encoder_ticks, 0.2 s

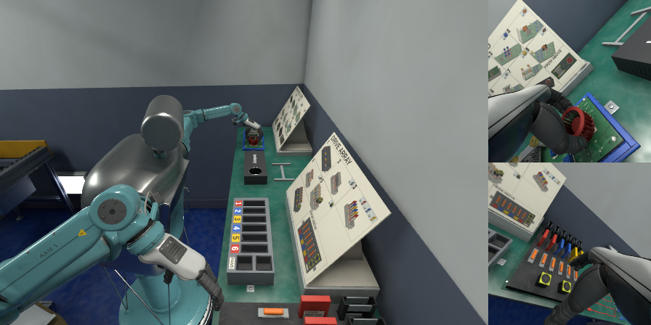R joints 85 119 -21 134 106 -89 47, 338 -421 240, 0 0 -100, 94 -35 0, 96, tips 15 -12 123, 21 106 124, 4 106 125. L joints 117 100 -95 79 101 -57 -25, 463 660 48, 3 4 -100, -100 0 -3, 49, tips 15 -12 124, 24 -76 125, 6 -75 125. Torso joints 134. Base. Camera 463 -702 701, -4 86 -52, 100 3 -3
3011,3397,1805,3573,3253,1039,2578,96,15,-12,123,21,106,124,4,106,125,3377,3184,966,2944,3200,1396,1758,49,15,-12,124,24,-76,125,6,-75,125,134,0,0,2048

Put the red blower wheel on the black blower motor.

3008,3396,1811,3572,3255,1037,2579,96,15,-12,123,21,106,124,4,106,125,3375,3185,967,2944,3201,1392,1757,34,18,-40,118,23,-63,123,6,-63,122,133,0,0,2048
